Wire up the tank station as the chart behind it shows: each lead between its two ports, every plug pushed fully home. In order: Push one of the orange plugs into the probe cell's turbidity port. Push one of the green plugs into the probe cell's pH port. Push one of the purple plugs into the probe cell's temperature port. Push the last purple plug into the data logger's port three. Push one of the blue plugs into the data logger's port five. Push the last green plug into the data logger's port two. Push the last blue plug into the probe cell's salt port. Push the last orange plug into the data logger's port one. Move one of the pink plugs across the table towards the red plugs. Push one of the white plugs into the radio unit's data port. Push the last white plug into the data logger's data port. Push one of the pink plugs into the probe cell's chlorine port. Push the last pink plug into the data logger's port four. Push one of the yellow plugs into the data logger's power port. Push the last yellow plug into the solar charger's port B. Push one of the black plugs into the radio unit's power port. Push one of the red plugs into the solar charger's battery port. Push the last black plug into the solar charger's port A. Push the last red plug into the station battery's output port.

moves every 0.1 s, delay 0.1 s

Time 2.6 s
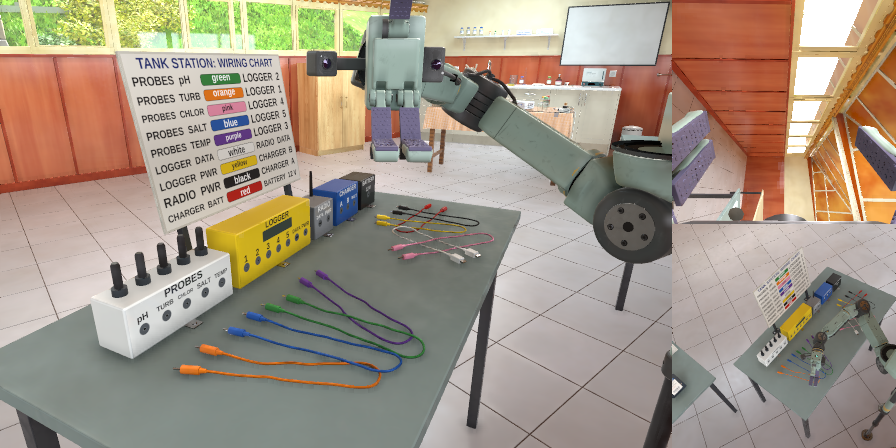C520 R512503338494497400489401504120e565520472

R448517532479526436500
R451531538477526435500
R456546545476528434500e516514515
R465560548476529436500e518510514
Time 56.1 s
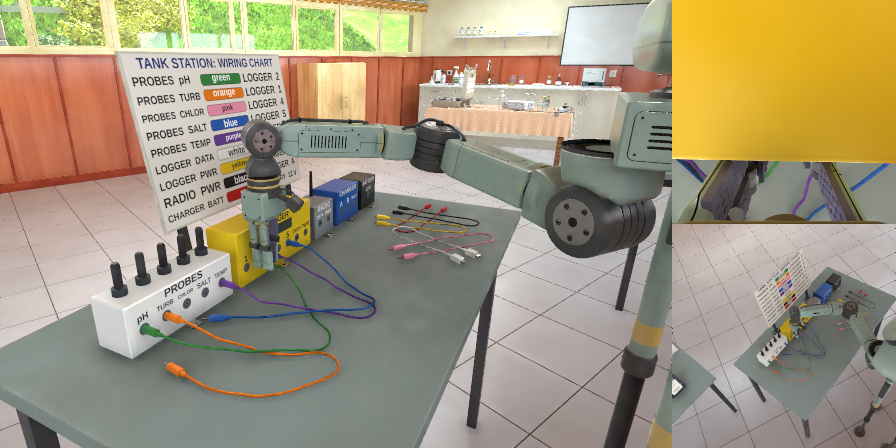C520 R464598463500600500543500590025e551545486

R507479487500497500500
R501480477500492500531
R490488465500485500500e482492487
R480495456500479500500e472495480
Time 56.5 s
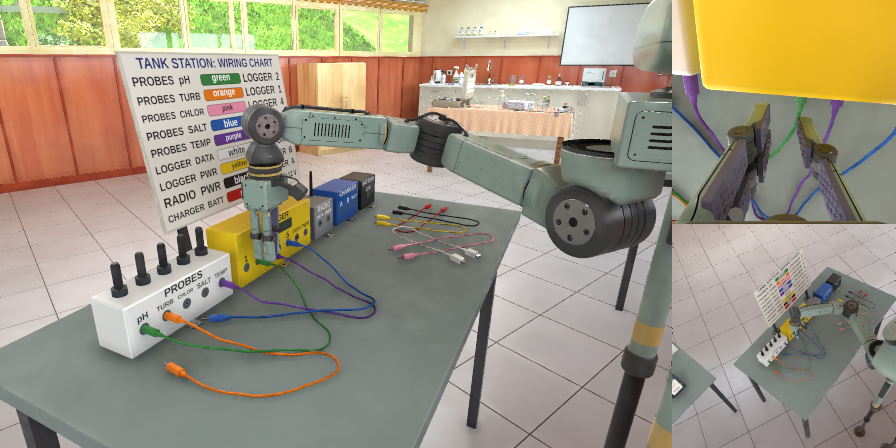C520 R465590456500600500535500594027e551541486

R474498449500475500500e464499473
R474501448500475500500e463502470
R475505450500476500500e467504470
R479507461500481500500e474504474
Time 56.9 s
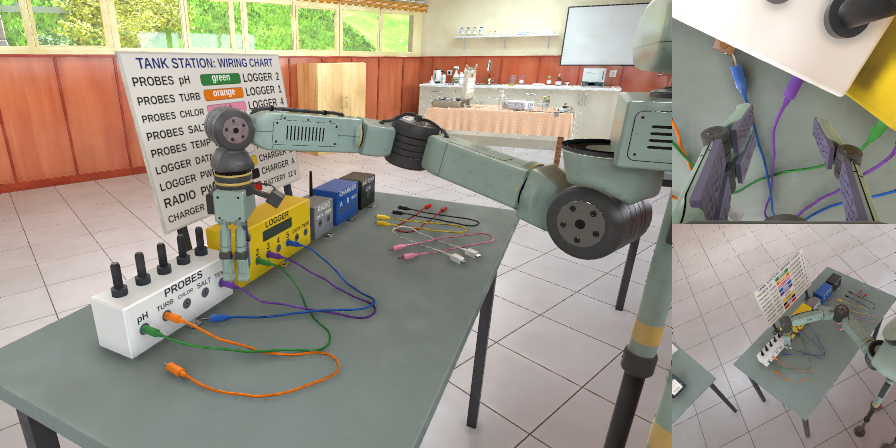C520 R455590434500600500500500600056e537541475

R485507473500487500500
R493505487500493501500
R498503495
hold
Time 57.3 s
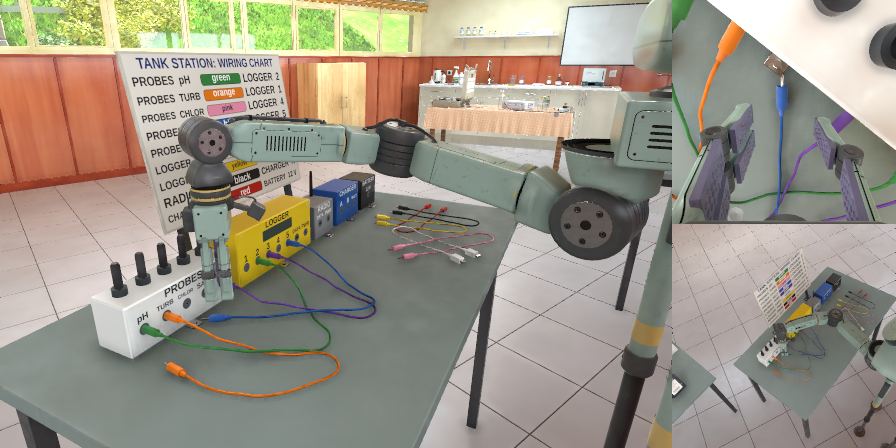C520 R450592424500600500482500598056e529542466

R500500500
hold
R500502500500501500474
R500505499500502500500
R500512499500502500500
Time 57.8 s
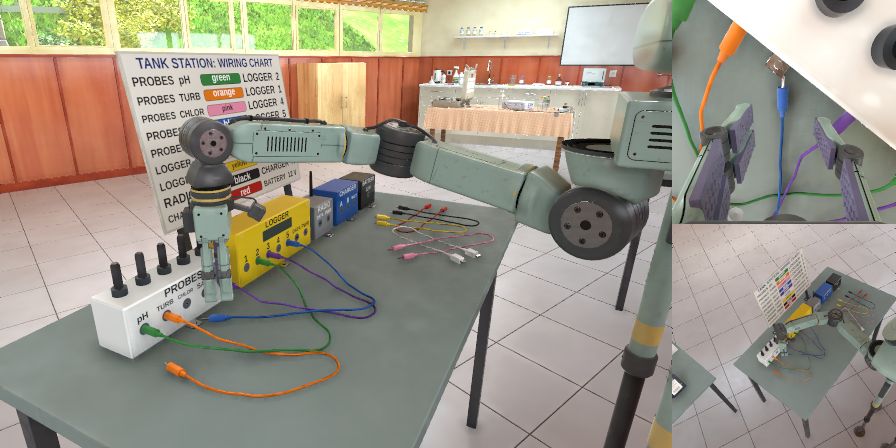C520 R450593424500600500483500599055e529543466

R500519499
R500524500
R500525500e501511503
R500521500e501508502
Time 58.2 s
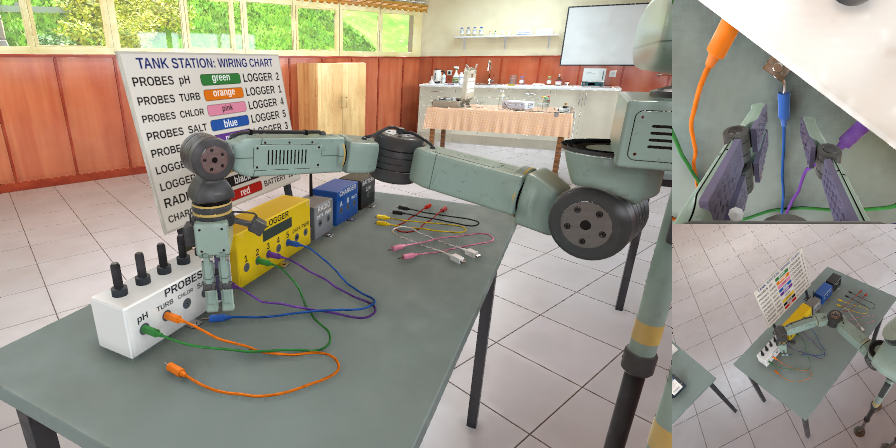C520 R450600423500600500485500599030e529547467

R500513500e500505501
R500508500
hold
hold
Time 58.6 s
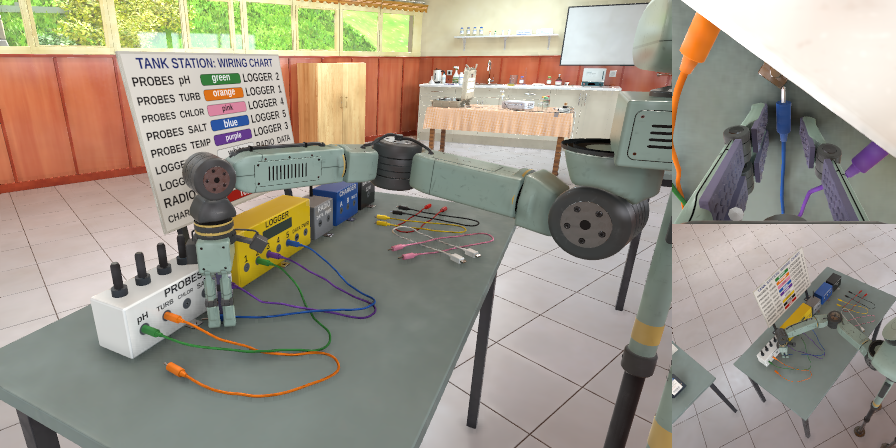C520 R450607423500600500485500599030e529549467

hold
hold
R500500500500500500470
hold
hold
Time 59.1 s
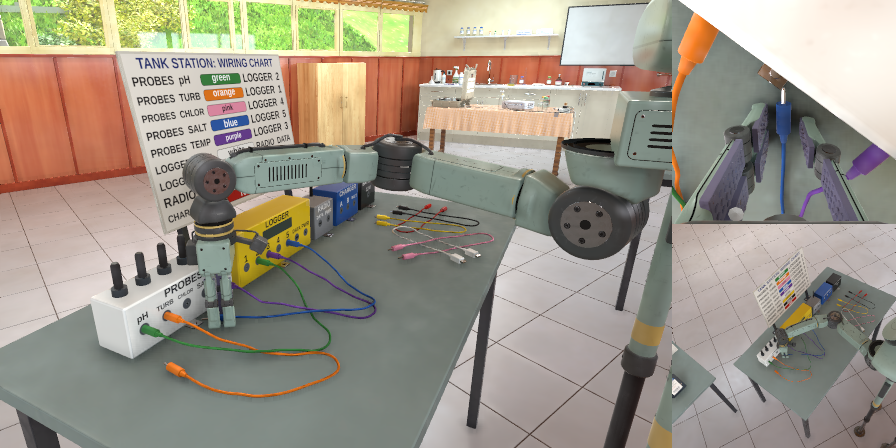C520 R450607423500600500485500599026e529549467

hold
hold
hold
R500499500
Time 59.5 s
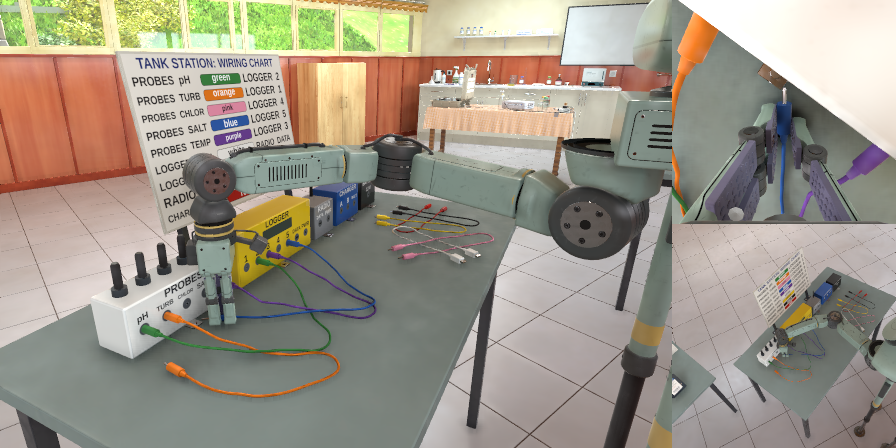C520 R450607423500600500485500599012e529549467

R502494499
R504487498
R508476496500501500500
R511469495500503500500
